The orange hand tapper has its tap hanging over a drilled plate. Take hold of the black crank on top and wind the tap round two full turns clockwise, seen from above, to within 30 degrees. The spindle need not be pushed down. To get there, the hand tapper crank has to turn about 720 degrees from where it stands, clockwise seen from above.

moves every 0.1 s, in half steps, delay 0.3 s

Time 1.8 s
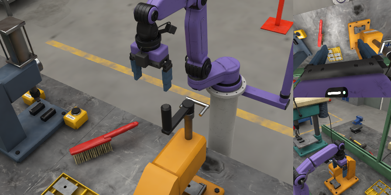C542 R492665448500600500582500442094e529626502

hold
R500490498498498502500
R503474492493496503500
R507456483489494506500
R510442471485492508500
R519436454482492509500
R528438437480490511500
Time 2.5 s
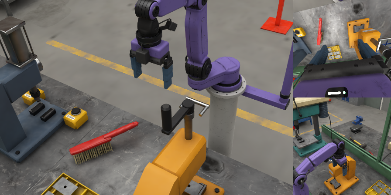C542 R493661447498600497583500444094e529626502

R536450424478488513500
R539464417478488513500
R539474415478488513500
R536484420480490511500
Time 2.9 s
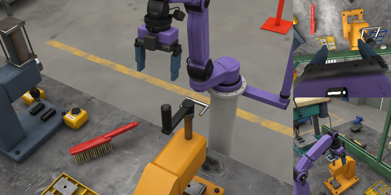C542 R498647435491598482587499450094e530626497

R530490436482492509500
R523494453487494506500
R514498472493496503500
hold
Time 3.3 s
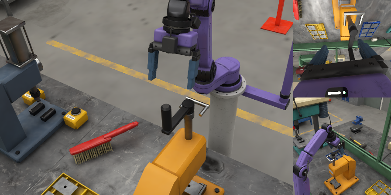C542 R506642417484593466591500458094e533627490

R500500498498500500500
hold
hold
hold
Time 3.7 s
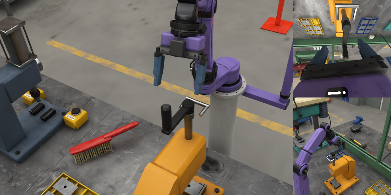C542 R509641412483591462592500460094e534627488

hold
R485510463
R470520429498500502500
R468520418
R469512425498500502466
R477506440
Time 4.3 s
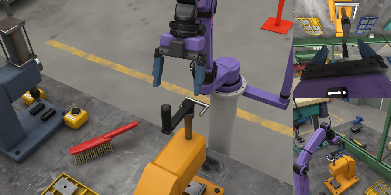C542 R507642409483591461591500460094e533627485

R482502459
R491500478
hold
R500500500
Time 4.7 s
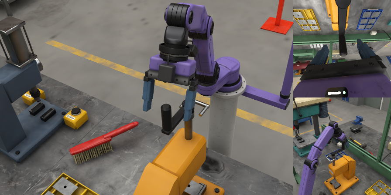C542 R501645393482590460592500460074e529634467

R500500500500500500460
R500500500500500500460
R500500500500500500469
hold
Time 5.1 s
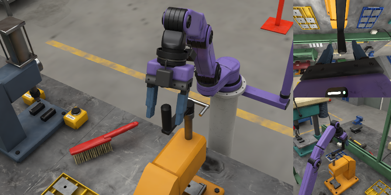C542 R500645390482590460592500460060e528636463

hold
hold
R486500510
R472500522
R462500541
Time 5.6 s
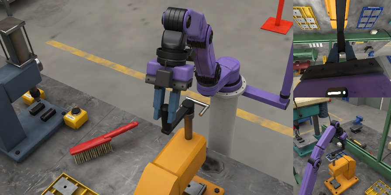C542 R500645390482590460592500460024e528636463

R457500558
R462500577
R473500589
R490500594
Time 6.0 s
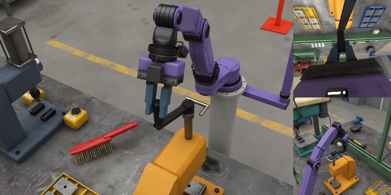C542 R495645395482590460591500459024e526635468

R508500594e521476604
R529498589
R546498584
R564500572
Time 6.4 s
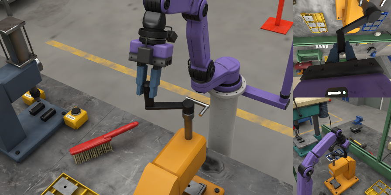C542 R490645415482590460591500459023e527628487

R577500556
R589500538
R594500518
R597500498
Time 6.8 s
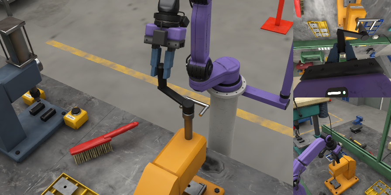C542 R501645432482590459591500459024e535625508

R594500480
R587500460
R581500443
R566500427
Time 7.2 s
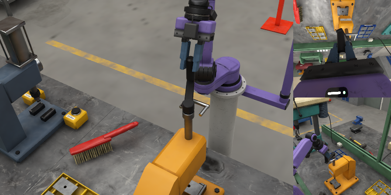C542 R521645435482590460591500459024e541627516

R551500417
R532500410
R512500407
R492500406
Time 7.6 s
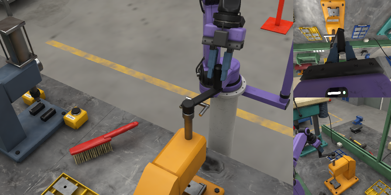C542 R536645422482590460591500459024e543626507

R473500409
R454500416
R438500426
R423500444
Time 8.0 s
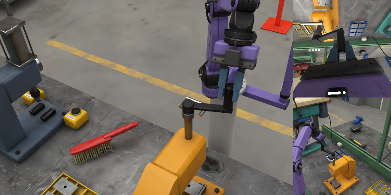C542 R538645402482590461591500459024e546626486

R413500459
R406500478
R402500495
R404500518
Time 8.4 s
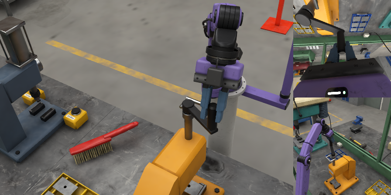C542 R524645388482590461591500459023e542631467

R410500535
R417500554
R429500568
R449498581
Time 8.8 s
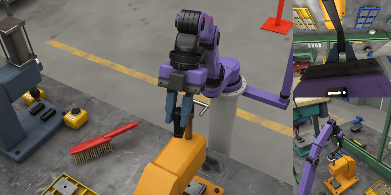C542 R506645387482590460591500459024e532636460

R464498590e495468600
R484498595
R502500597
R522500594
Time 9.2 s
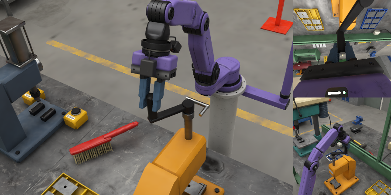C542 R490645403482590460591500459023e526632474

R541498589
R559500578
R571500563
R584500545
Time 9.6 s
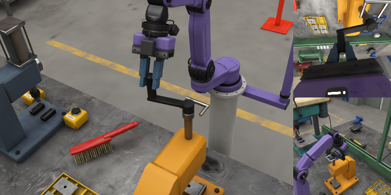C542 R492645423482590460591500459024e531626495

R593500528
R596500506
R597500488
R592500465
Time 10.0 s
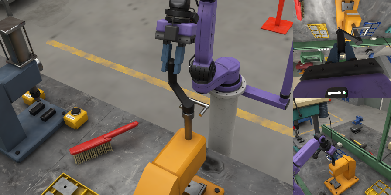C542 R508645435481590460591500458024e541626512

R587500448
R570500436
R556500423
R540500411
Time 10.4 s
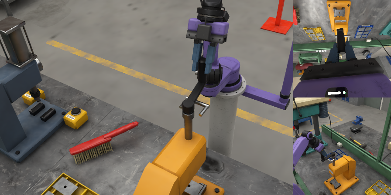C542 R526645433482590460591500458024e545627514

R522500406
R500500405
R482500406
R462502415
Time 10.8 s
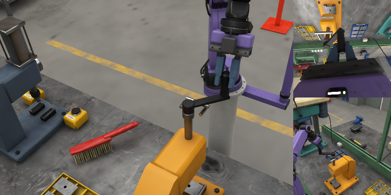C542 R539645414482590461591500458024e547626499

R445500423
R429500437
R416500451
R407500470
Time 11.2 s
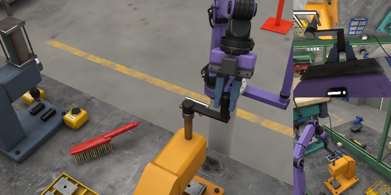C542 R534645395483590461591500460023e547627478

R405500488
R408500506
R422500521
R440500525
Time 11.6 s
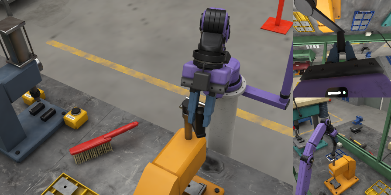C542 R519645386483590460591500459024e540634462

R458500524
R478500515
hold
hold
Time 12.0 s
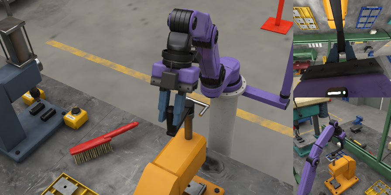C542 R502646389482590460591500459024e531636461

hold
R500500502500500500527
hold
hold
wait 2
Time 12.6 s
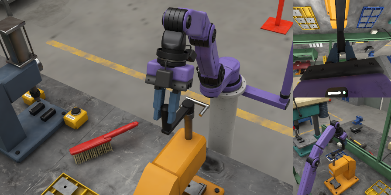C542 R500646390482590460591500459024e530635463

hold
R502498502500500500540
R509492522500500500540
R520484541500500500515
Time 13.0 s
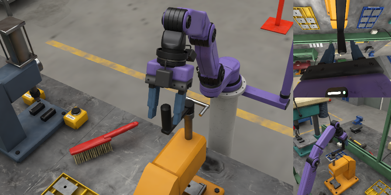C542 R500646391482590460591500459051e530635463

R528478559
R530474569
R531474573
R534474572e518484569
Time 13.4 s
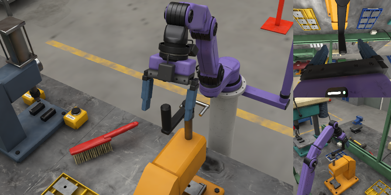C542 R502644395482590460591500459094e532632469

R529478565
R521482552
R512490528
hold
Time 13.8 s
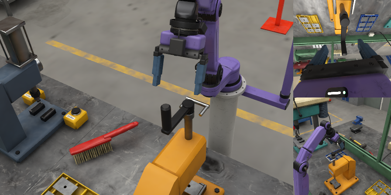C542 R509638411482590460591500459094e537627485

hold
hold
hold
hold
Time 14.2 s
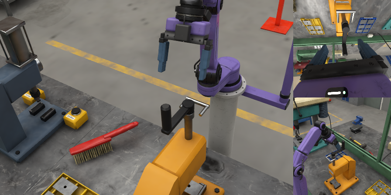C542 R512635418482590460591500459094e539626491

hold
hold
hold
hold
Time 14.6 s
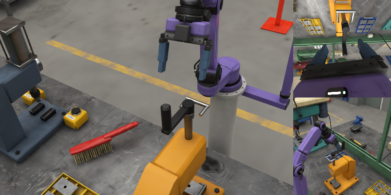C542 R512635418482590460591500460094e539626491

hold
hold
hold
hold
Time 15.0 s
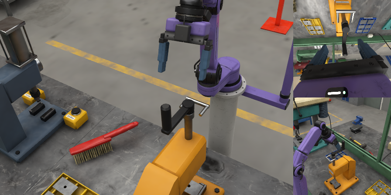C542 R512635418482590460591500459094e539626491

done
